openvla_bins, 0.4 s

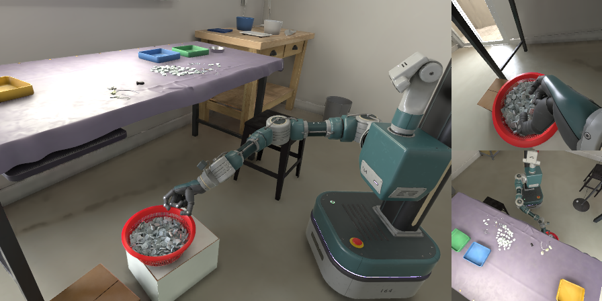R -175 215 918, -34 90 -28, -87 -19 46, 28, tips 16 17 106, 16 76 108, 6 43 74, -9 40 66, -22 39 60. Camera 994, 8 -86 -50

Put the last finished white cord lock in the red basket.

148 87 116 128 128 128 72 128 128 128 128 128 128 128 128 128 128 128 128 128 128 128
